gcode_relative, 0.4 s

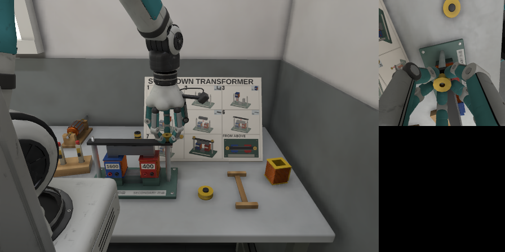R 423 -175 169, 0 0 -100, -39 92 0, 26, tips 0 -20 147, 20 -7 147, 12 17 147, -12 18 147, -20 -7 146. Base. Camera -178 -231 486, 90 -1 -43, 0 -100 1

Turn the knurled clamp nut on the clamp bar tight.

G91 G1 X0.2 Y-0.2 Z0.0 A-0.1 B0.1 C-33.9 S8.3
M100 (thumb) 0.0 7.7 -4.7
M100 (index) -12.0 4.9 -7.5
M100 (middle) -8.1 -9.7 -7.6
M100 (ring) 6.1 -9.1 -6.8
M100 (little) 8.9 2.9 -6.2
